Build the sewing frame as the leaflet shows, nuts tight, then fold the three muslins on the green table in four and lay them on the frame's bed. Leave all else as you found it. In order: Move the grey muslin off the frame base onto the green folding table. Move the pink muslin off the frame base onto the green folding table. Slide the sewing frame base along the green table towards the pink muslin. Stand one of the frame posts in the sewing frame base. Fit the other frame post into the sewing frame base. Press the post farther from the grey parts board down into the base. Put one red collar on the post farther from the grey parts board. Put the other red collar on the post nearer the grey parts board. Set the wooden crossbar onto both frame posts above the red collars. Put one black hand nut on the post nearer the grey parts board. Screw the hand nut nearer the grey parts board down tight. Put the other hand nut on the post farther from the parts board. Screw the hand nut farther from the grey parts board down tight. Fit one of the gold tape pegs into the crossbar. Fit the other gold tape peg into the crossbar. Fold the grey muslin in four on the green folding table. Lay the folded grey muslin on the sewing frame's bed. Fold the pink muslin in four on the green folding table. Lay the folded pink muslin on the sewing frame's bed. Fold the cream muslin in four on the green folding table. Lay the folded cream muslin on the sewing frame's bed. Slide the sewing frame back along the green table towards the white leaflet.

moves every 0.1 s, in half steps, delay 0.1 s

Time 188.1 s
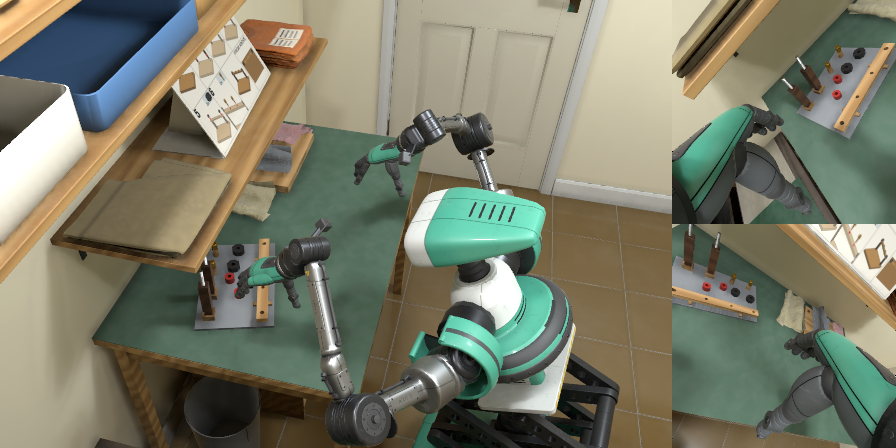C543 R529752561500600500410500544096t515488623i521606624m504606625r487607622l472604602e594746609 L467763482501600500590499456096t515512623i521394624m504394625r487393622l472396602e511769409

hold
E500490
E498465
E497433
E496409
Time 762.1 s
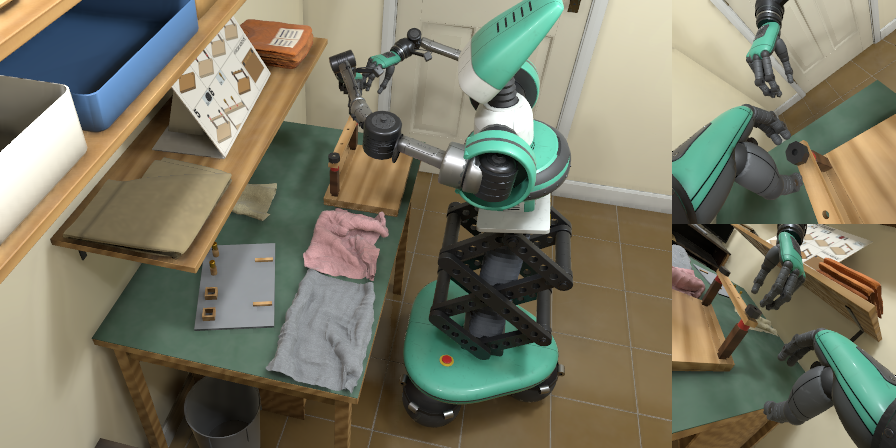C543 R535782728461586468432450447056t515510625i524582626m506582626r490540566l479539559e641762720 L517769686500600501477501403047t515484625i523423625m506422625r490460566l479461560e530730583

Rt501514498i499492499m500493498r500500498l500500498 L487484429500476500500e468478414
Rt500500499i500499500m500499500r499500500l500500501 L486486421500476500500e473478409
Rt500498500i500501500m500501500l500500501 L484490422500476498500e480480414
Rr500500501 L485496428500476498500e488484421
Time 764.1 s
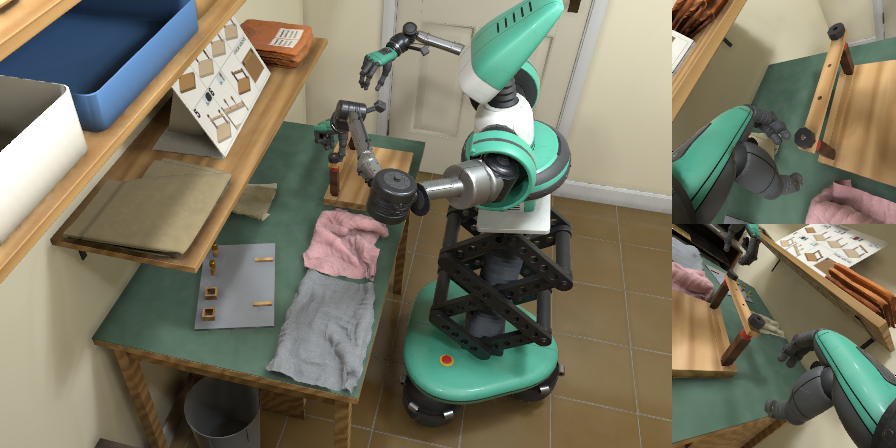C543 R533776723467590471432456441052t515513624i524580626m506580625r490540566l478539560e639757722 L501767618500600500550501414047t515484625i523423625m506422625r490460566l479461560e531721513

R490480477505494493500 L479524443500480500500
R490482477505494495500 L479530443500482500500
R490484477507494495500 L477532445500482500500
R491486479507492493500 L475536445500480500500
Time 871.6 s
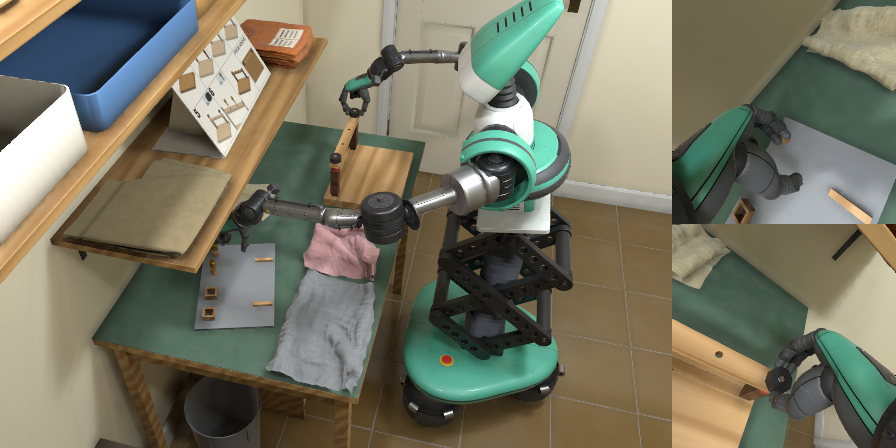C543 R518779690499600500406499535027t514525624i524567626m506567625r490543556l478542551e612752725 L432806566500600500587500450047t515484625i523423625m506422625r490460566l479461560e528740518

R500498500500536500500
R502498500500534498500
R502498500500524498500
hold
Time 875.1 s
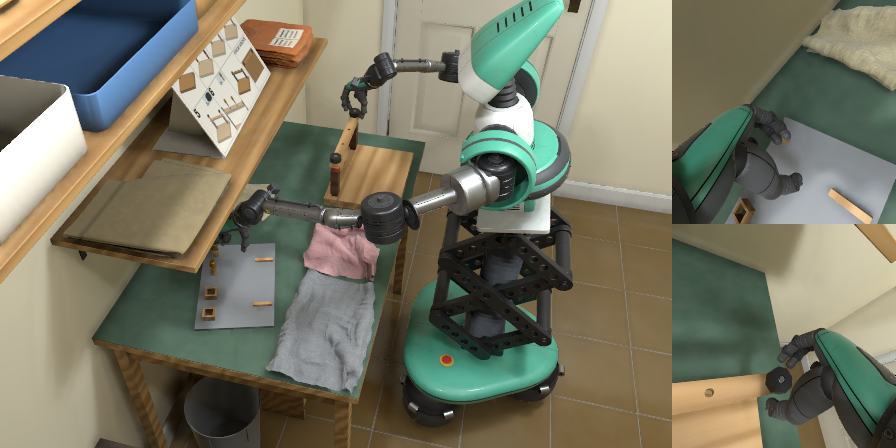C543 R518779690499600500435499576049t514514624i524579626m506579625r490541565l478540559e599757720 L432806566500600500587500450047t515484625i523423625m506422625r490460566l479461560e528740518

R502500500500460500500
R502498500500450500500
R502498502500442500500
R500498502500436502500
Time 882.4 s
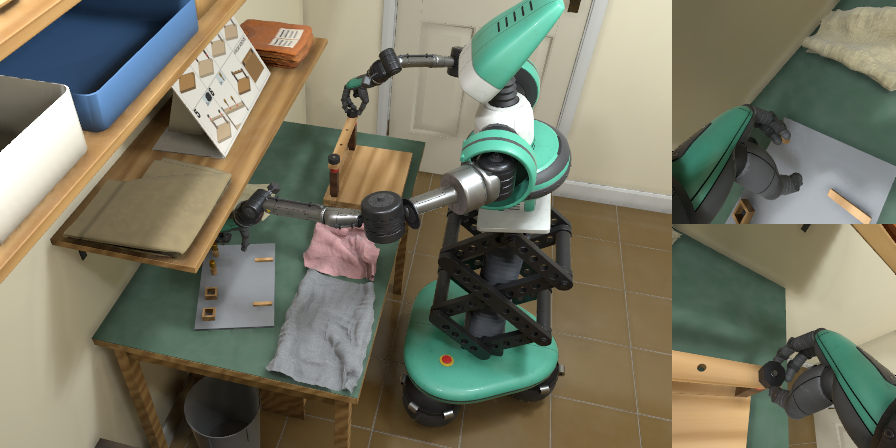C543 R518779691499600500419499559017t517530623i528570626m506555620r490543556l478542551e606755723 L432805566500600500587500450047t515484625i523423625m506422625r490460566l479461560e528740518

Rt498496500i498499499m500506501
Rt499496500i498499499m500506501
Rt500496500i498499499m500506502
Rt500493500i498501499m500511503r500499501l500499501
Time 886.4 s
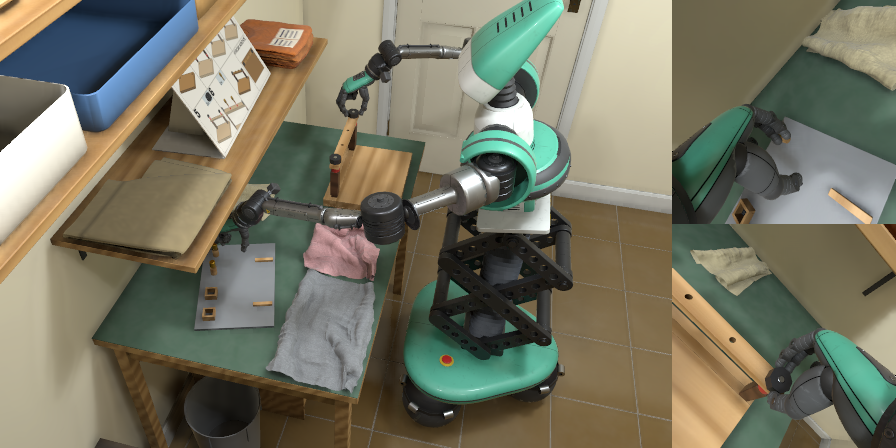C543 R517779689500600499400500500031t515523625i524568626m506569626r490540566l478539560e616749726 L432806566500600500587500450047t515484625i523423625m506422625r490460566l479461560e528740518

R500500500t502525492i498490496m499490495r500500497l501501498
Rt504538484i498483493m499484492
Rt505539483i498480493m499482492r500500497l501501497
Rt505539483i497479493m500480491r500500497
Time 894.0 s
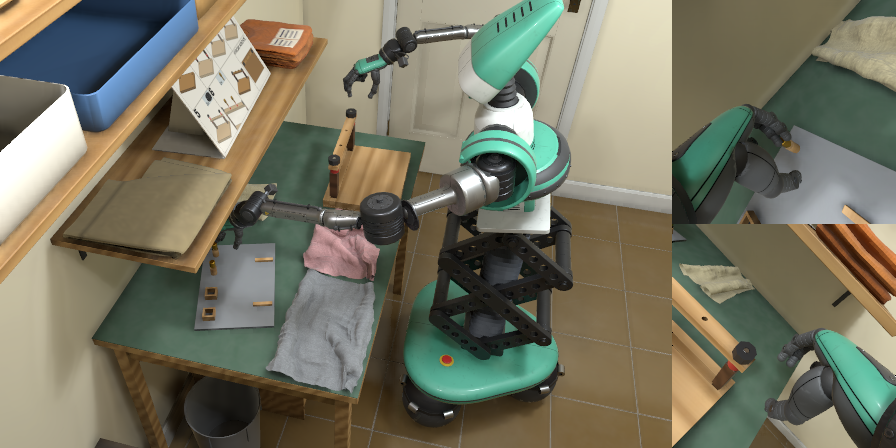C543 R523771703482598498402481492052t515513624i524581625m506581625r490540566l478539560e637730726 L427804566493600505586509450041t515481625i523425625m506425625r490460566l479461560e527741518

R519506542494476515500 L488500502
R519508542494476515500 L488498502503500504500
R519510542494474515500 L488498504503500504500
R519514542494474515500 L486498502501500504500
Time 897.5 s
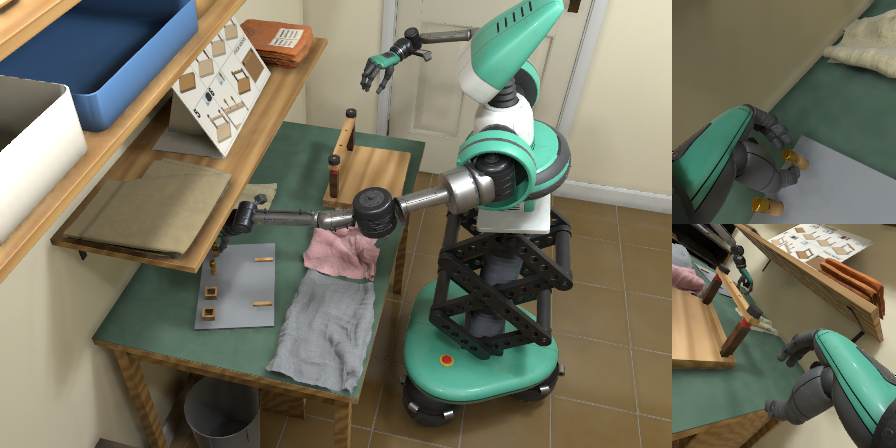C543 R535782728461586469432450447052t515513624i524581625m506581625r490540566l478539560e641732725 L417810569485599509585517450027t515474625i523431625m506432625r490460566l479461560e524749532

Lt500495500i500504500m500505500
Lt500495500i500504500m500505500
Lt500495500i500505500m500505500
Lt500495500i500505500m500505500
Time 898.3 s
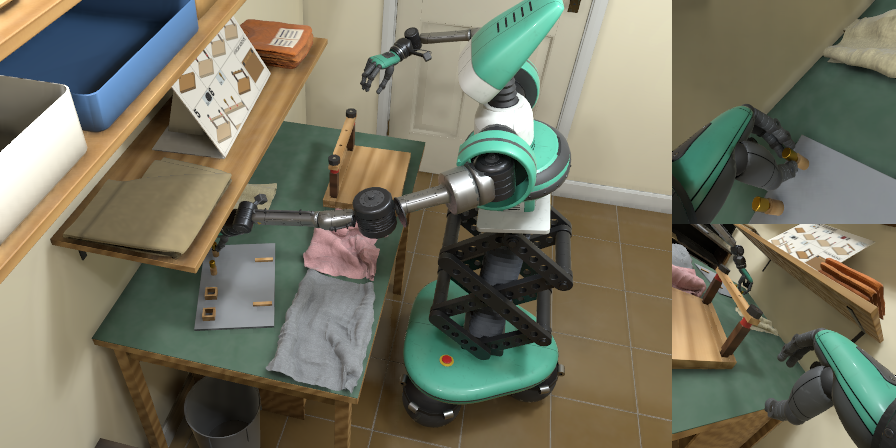C543 R535782728461586469432450447052t515513624i524581625m506581625r490540566l478539560e641732725 L417810569485599509585517451011t515469624i524441626m506444626r490460566l479461560e524749532

Lt500496499i500502499m500501499
Lt501492498i499505499m500501498r500499498l500499498
Lt500495499i500504499m500499498r500500497l500500497
Lr500500497
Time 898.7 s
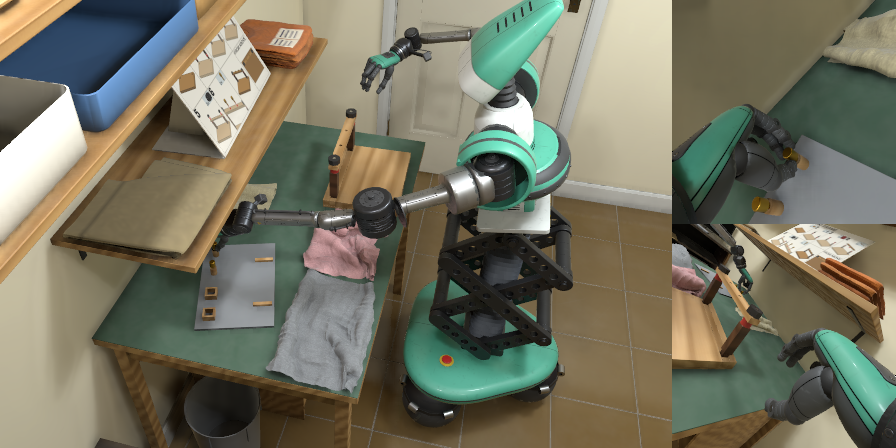C543 R535782728461586469432450447052t515513624i524581625m506581625r490540566l478539560e641733725 L417810569485599509585517451008t515467624i524441625m506447624r490460565l479461559e524749532

Lr500500497l500500498
Lt501496499i499504499l501499498
Lr500499498
Lt502495499m500501500r500499498l500499498
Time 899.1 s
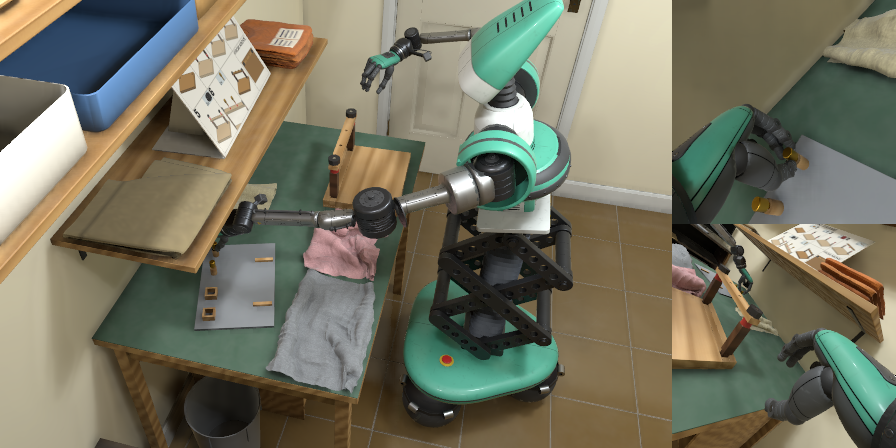C543 R535782728461586469432450447052t515513624i524581625m506581625r490540566l478539560e641732725 L418810569485599509585517450008t514467624i524442625m506447624r490460562l479460556e524749532

hold
Lr499499498l500499498
Li499504499
L500496500t502494499i499505499r500499498
L500492500m500501500
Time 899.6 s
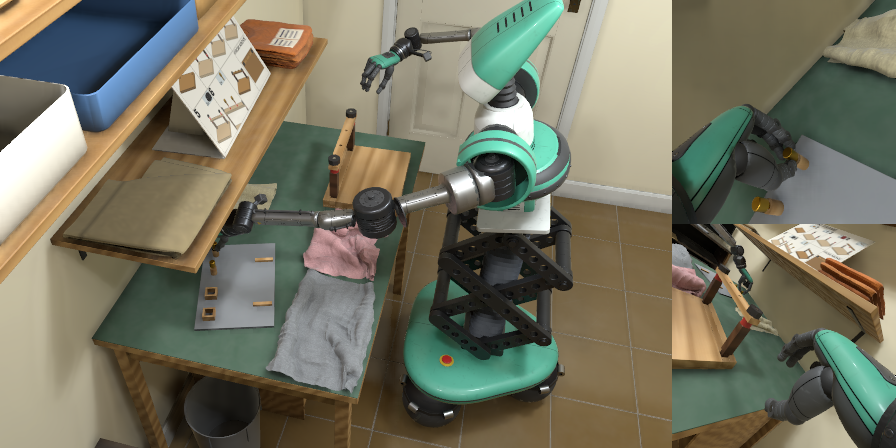C543 R535782728461586469432450447052t515513624i524581625m506581625r490540566l478539560e641732725 L417810569485599509585517450007t515467624i524441625m506447624r490458559l479459553e524749532

L500486500l500500499
L502484500t501493498i499506498
L502482500m500502500
L500480500t502492498r499499499
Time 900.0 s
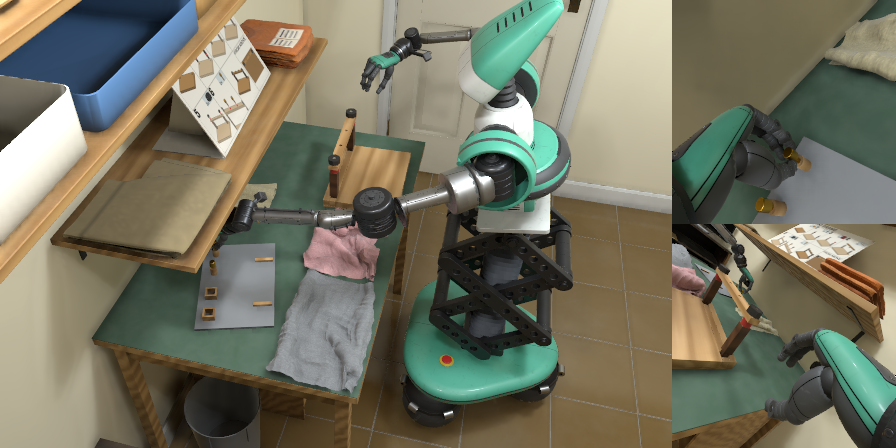C543 R535782728461586469432450447052t515513624i524581625m506581625r490540566l478539560e641732725 L418808569485599509585517451007t515467624i524442626m506448624r490458558l478459553e524748531

L500480498i499507498
L500482500l500500499
L502484500r500500499
L500484500
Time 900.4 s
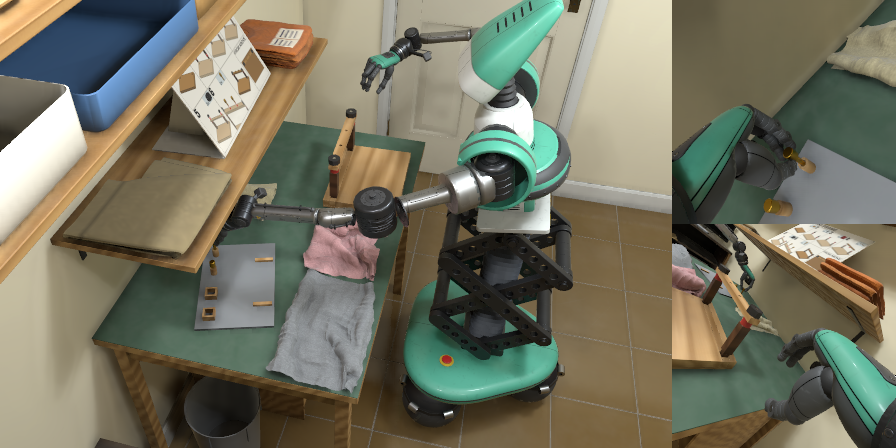C543 R535782728461586469432450447052t515513624i524581625m506581625r490540566l478539560e641732725 L417804568485599509585517451006t515466624i525442626m506449624r490457557l478459552e524746529

L500488500t502492498m500501499
hold
hold
Lr500499499
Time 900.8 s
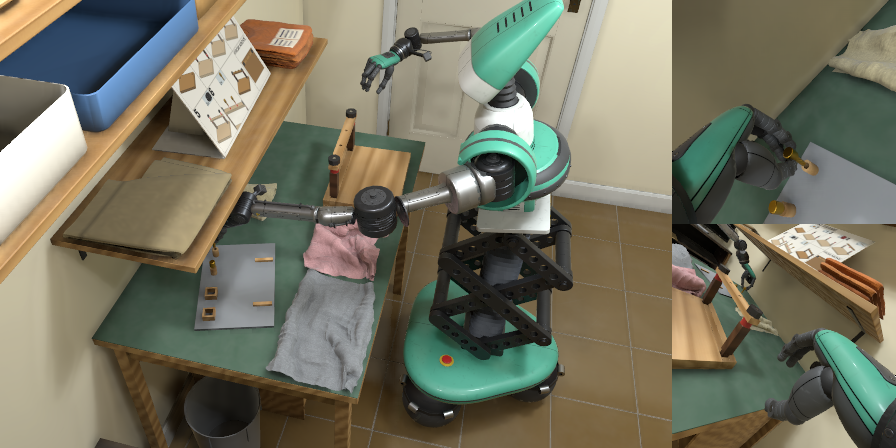C543 R535782728461586469432450447052t515513624i524581625m506581625r490540566l478539560e641732725 L417802569485599509585517450006t515466624i525442626m506449624r490457557l478459551e524745529

hold
Li498505499l501500501
hold
Li499505498
Li499506498l501501501
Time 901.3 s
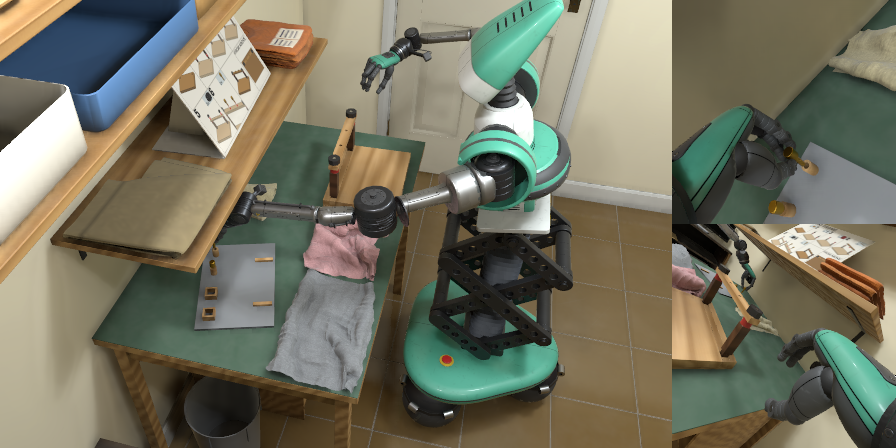C543 R535782728461586469432450447052t515513624i524581625m506581625r490540566l478539560e641732725 L417802569485599509585517450006t515466624i524441627m506449624r490457556l478459552e524745529

hold
Li499505499
hold
hold
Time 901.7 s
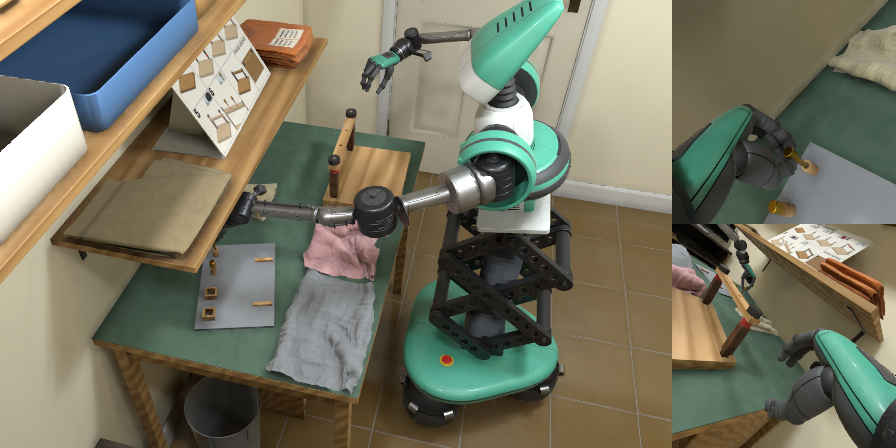C543 R535782728461586469432450447052t515513624i524581625m506581625r490540566l478539560e641732725 L417802569485599509585517450005t515466624i525441626m506449624r490457556l479460552e524745529

hold
hold
L506498501
L515498504
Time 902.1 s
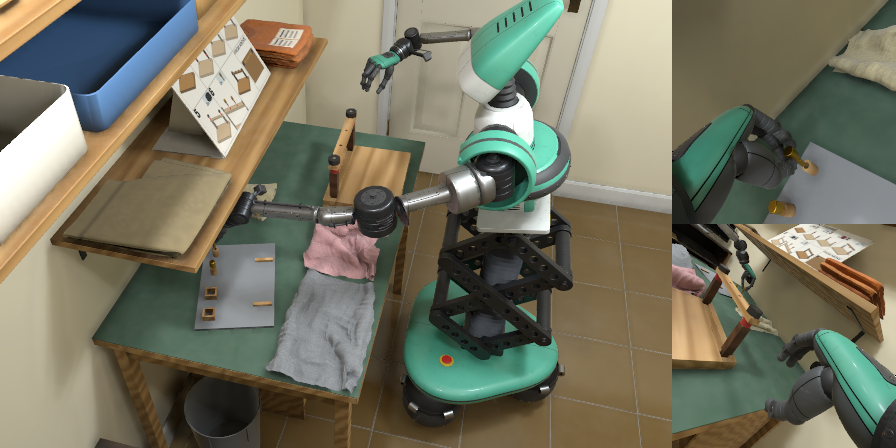C543 R535782728461586469432450447052t515513624i524581625m506581625r490540566l478539560e641732725 L417802569485599509585517450005t515465624i525440627m506449624r490457556l479460552e524745529

L523496504
L529498506
L535496507502500500500
L542498510e515480455
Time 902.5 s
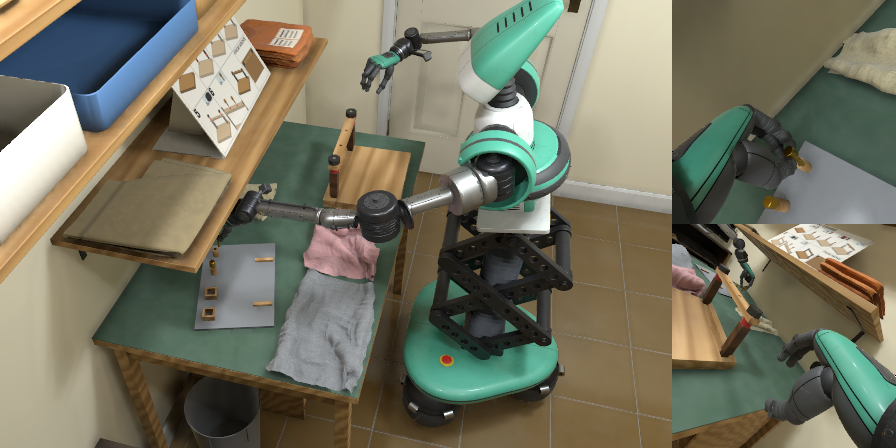C543 R535782728461586469432450447052t515513624i524581625m506581625r490540566l478539560e641732725 L421802569485599508585517451005t515465624i525440627m506449624r490457556l479460552e526744522

L551496512500502500500
L559498513
L565498514502502500500
L567498514502504500500
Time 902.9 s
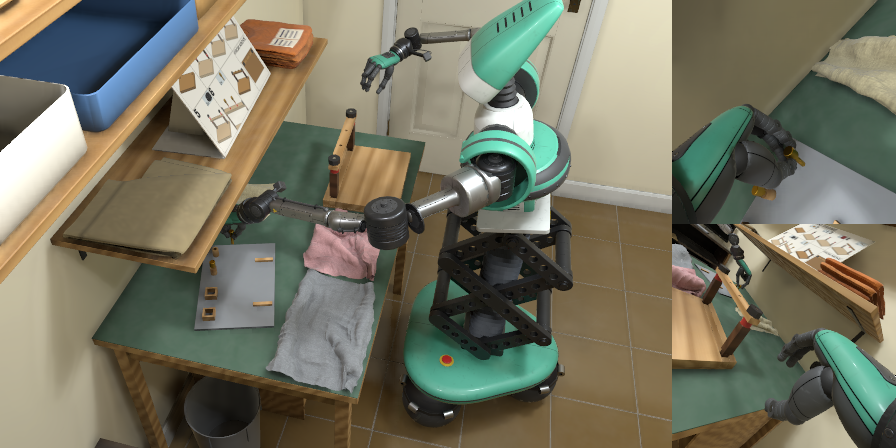C543 R535782728461586469432450447052t515513624i524581625m506581625r490540566l478539560e641733725 L431801572485598509585518450005t515465624i525440627m506449624r490457556l479460552e530740512

L569500513
L567498516500504498500
L566498518e522490470
L564498518e522490472
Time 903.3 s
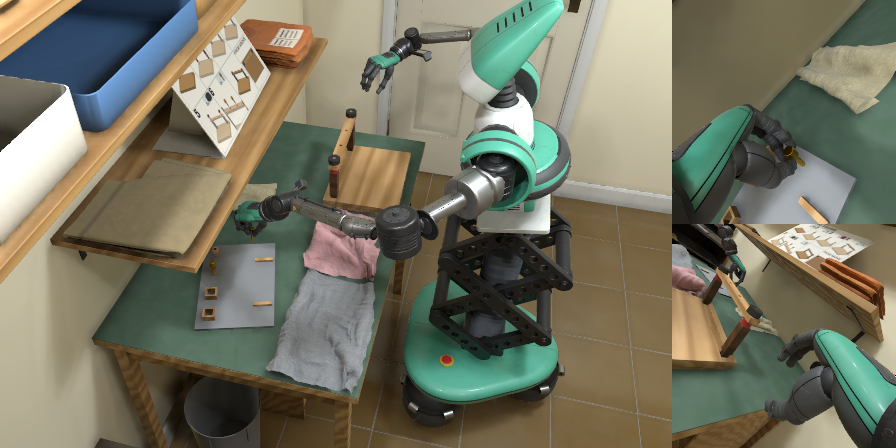C543 R535782728461586469432450447052t515513624i524581625m506581625r490540566l478539560e641733725 L445801574485598509584518448005t515465624i525440627m506449624r490457556l479460552e536739503

L562498521500502500500
L560498521500504500500
L556496523502504498500
L553492526502504498500
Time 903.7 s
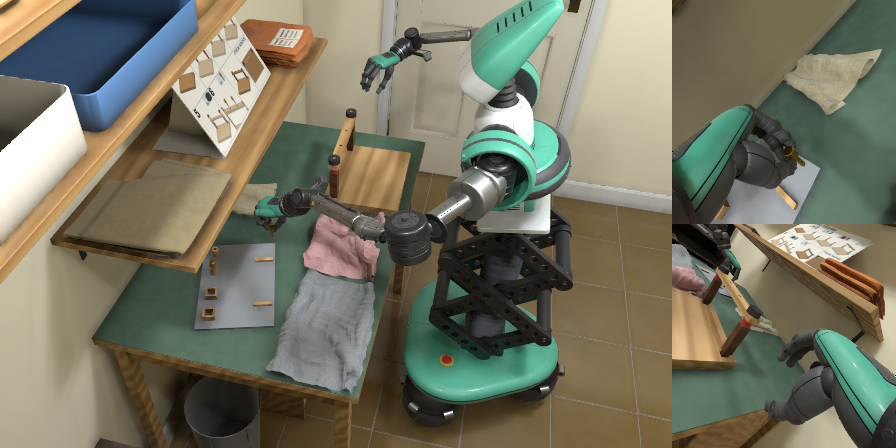C543 R535782728461586469432450447052t515513624i524581625m506581625r490540566l478539560e641733725 L458801579484598509583518447005t515465624i525440627m506449624r490457556l479460552e540738498

L551486530
L551480530500504500500
L550472533500504500500
L548464535500504500500
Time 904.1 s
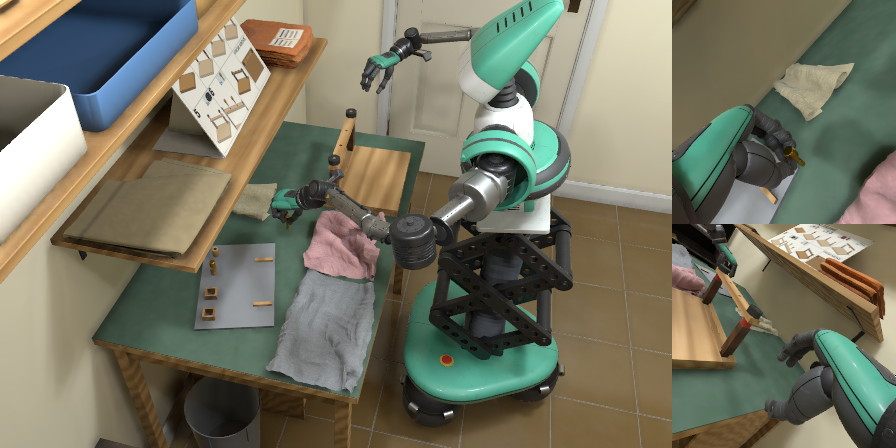C543 R535782728461586469432450447052t515513624i524581625m506581625r490540566l478539560e641733725 L469798584485598510582518445005t515465624i525440627m506449624r490457556l479460552e543738496

L546460535500504498500
L546460537
L543458540500504500500e491482509
L541458540500504500500
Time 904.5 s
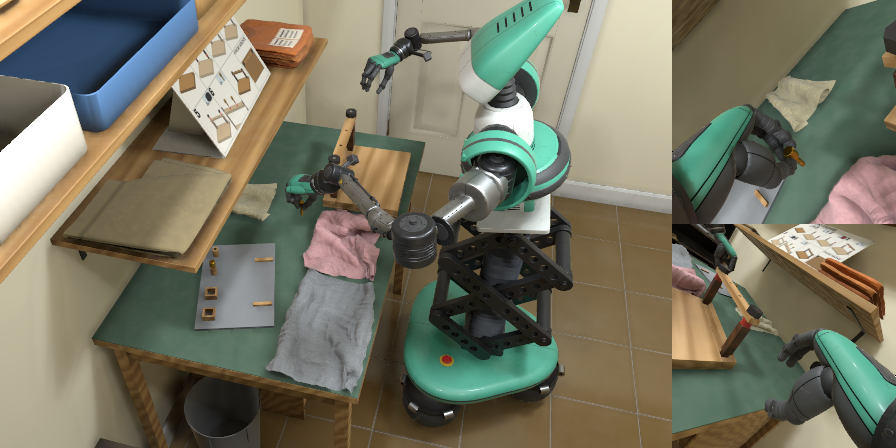C543 R535782728461586469432450447052t515513624i524581625m506581625r490540566l478539560e641733725 L478791591486598511580518443005t515465624i525440627m506449624r490457556l479460552e543736496

L537458541500504500500
L535460543
L533460543500504500500
L531460544500506500500
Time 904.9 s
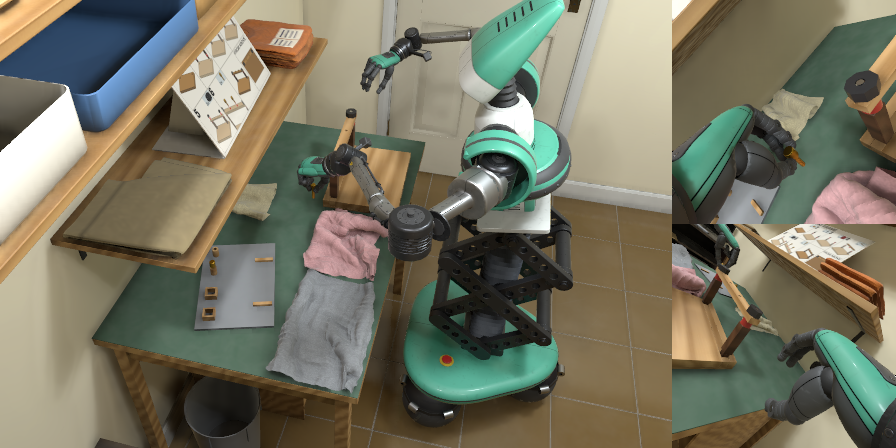C543 R535782728461586469432450447052t515513624i524581625m506581625r490540566l478539560e641732725 L486782600486598511579518441005t515465624i525440627m506449624r490457556l479460552e540733498

L529456544500506500500
L528452546500506498500
L528452548e477474532
L526454549500504500500e477472536
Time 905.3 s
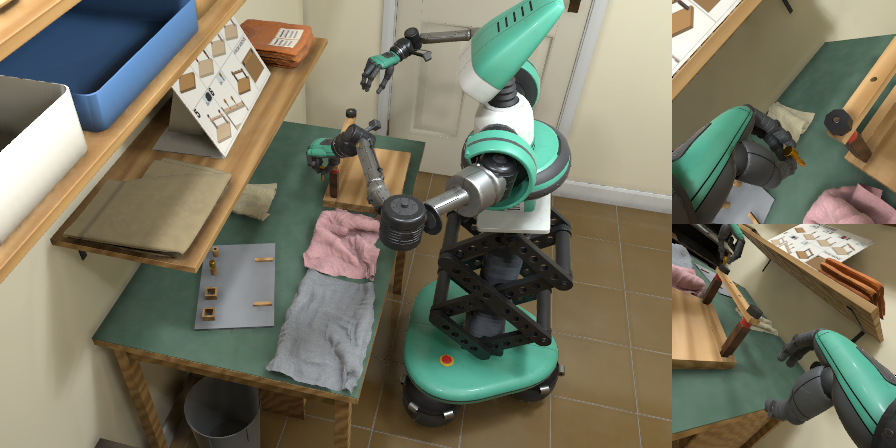C543 R535782728461586469432450447052t515513624i524581625m506581625r490540566l478539560e641732725 L493773609487598511577518438005t515465624i525440627m506449624r490457556l479460552e536730504

L526460549500506500500e478478540
L522464551500506500500e478478542
L521476553500504500500
L519486556500504500500
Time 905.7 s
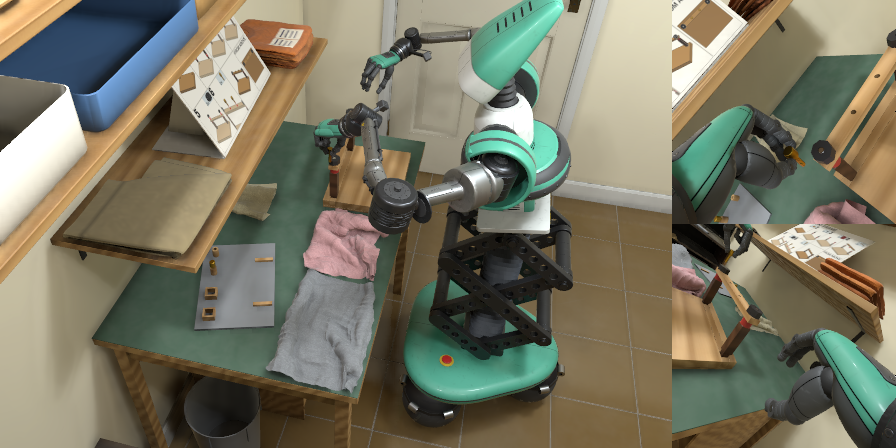C543 R535781728461586469432450447052t515513624i524581625m506581625r490540566l478539560e641733725 L498765620487599512574517435005t515465624i525440627m506449624r490457556l479460552e531725512

L517494558500504500500
L516498560502506502500
L516500562
L518500562500504500500e483492559
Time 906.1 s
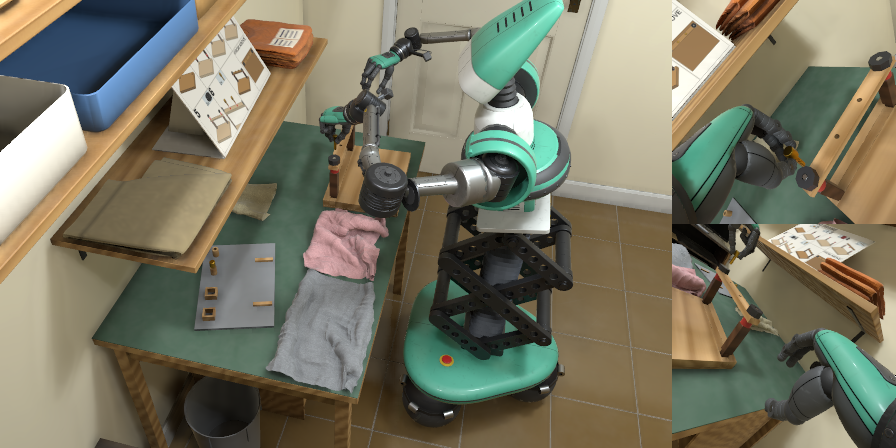C543 R535782728461586469432450447052t515513624i524581625m506581625r490540566l478539560e641733725 L502763632487598512572517433005t515465624i525440627m506449624r490457556l479460552e526723523

L518500564500504500500e486490563
L516502564500504500500e488494565
L516504564e490500562
L516504562500502500500e494496562
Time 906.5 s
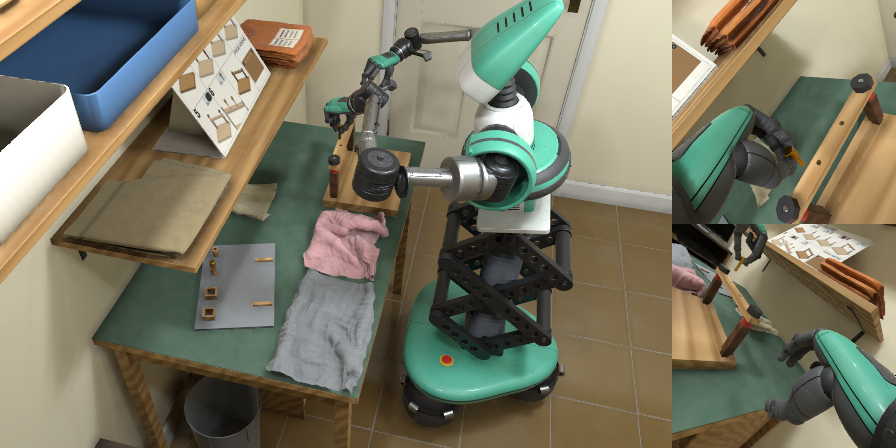C543 R535782728461587469432450447052t515513624i524581625m506581625r490540566l478539560e641733725 L505764645488598512570517431005t515465624i525440627m506449624r490457556l479460552e523722535

L515508558
L515512554502502502500
L513516546
L511516541
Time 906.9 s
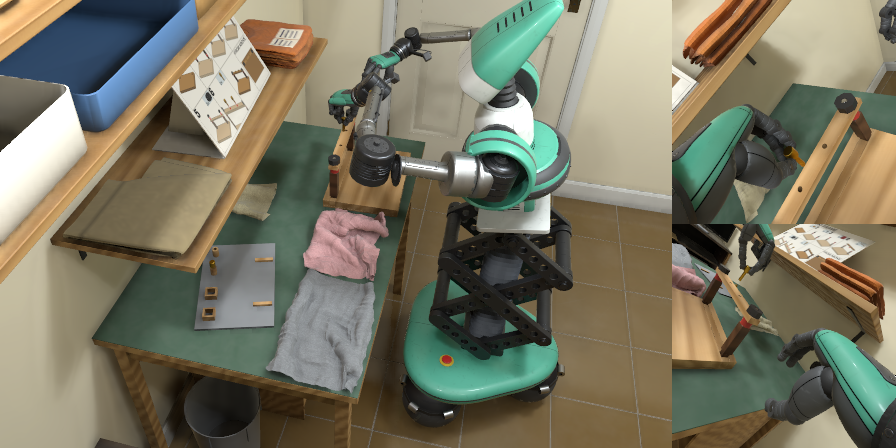C543 R535782728461586469432450447052t515513624i524581625m506581625r490540566l478539560e641733725 L509765657488598512570517430005t515465624i525440627m506449624r490457556l479460552e522722548

L508514535
L507512529
L505510521
L504508515
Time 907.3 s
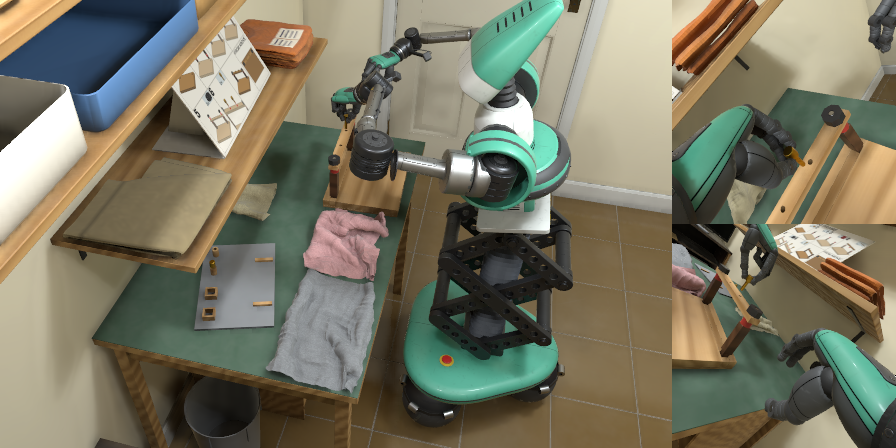C543 R535782728461586469432450447052t515513624i524581625m506581625r490540566l478539560e641733725 L510769665488598513569518430005t515465624i525440627m506449624r490457556l479460552e522724555

L501504508
hold
hold
hold
L500500498502500500500
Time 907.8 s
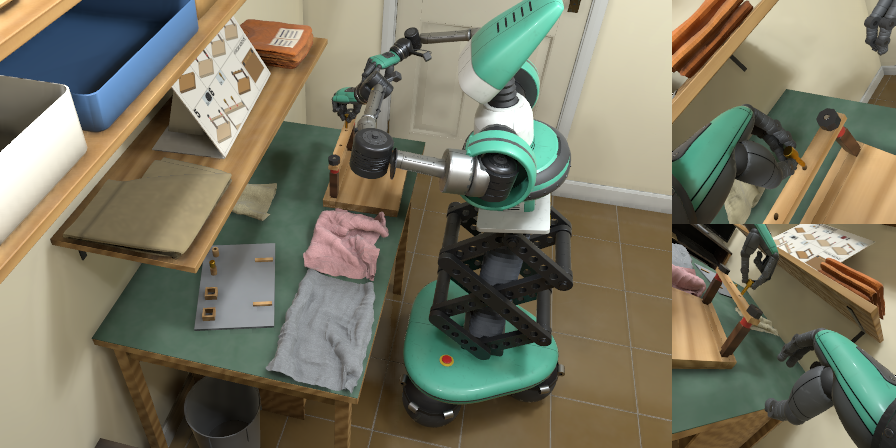C543 R535782728461586469432450447052t515513624i524581625m506581625r490540566l478539560e641733725 L511770667488598513569518430005t515465624i525440627m506449624r490457556l479460552e522725558

L499500496506500497500
L499502492508500497500
L499502492508500497500e497504482
L499502492510500496500e498504484
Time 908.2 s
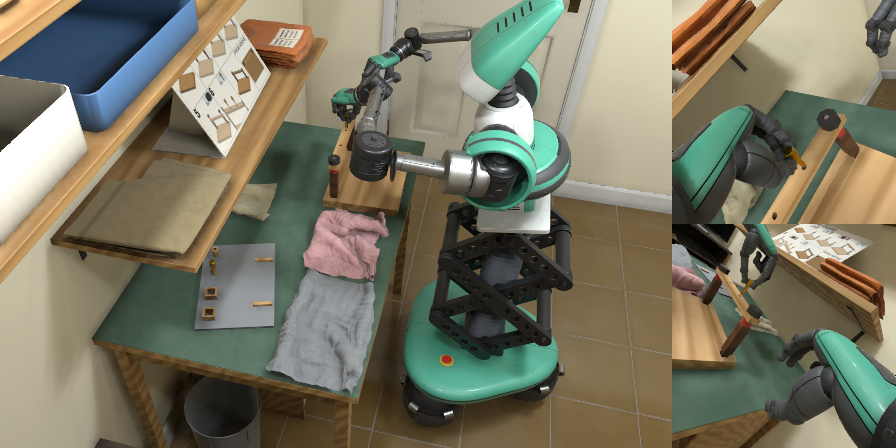C543 R535782728461586469432450447052t515513624i524581625m506581625r490540566l478539560e641733725 L511770667489598516570519431005t515465624i525440627m506449624r490457556l479460552e522726556

L499502492509500494500
L497502492507500495500
L499502494506500497500
hold
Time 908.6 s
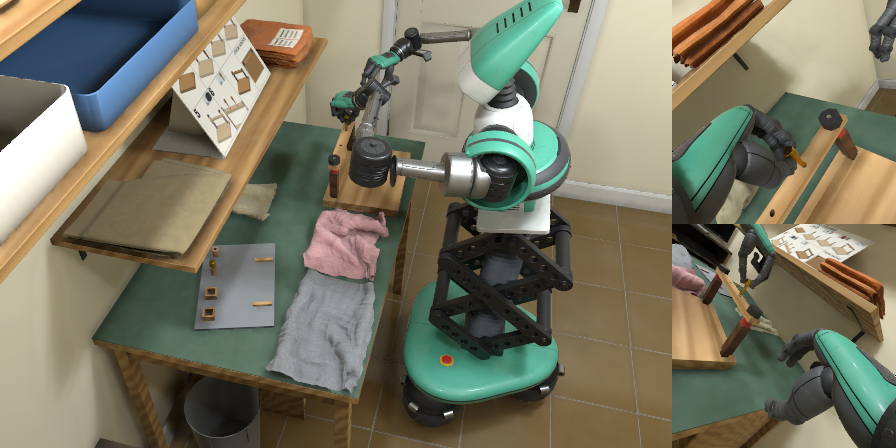C543 R535782728461586469432450447052t515513624i524581625m506581625r490540566l478539560e641733725 L510771665492597522570521432005t515465624i525440627m506449624r490457556l479460552e522727552

L500500500502500500500
hold
hold
L498500500
L496500501
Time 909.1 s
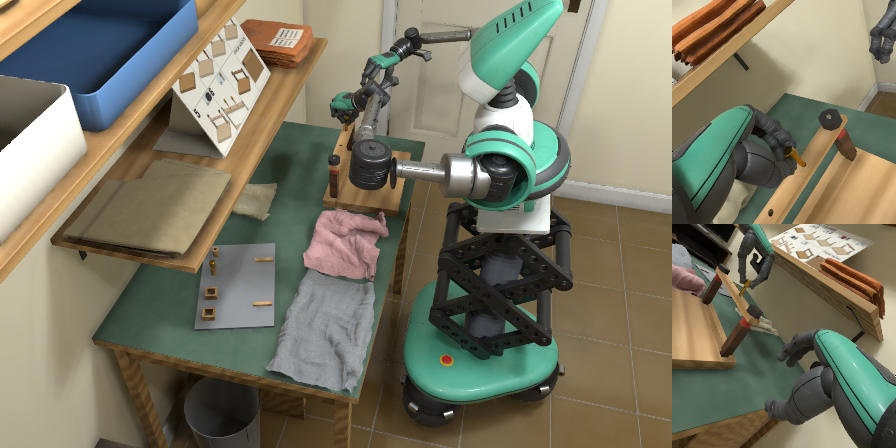C543 R535782728461586469432450447052t515513624i524581625m506581625r490540566l478539560e641733725 L510771665493597524570522432005t515465624i525440627m506449624r490457556l479460552e521728551

L498502500
L500504500
L502506500
L500506500
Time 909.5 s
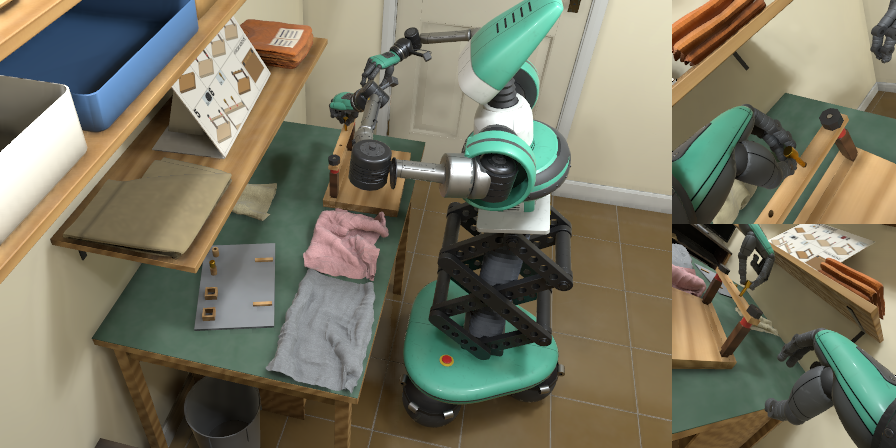C543 R535782728461586469432450447052t515513624i524581625m506581625r490540566l478539560e641733725 L510772665493597524570522432005t515465624i525440627m506449624r490457556l479460552e521728551

L500506500
L500506500
hold
L500506500
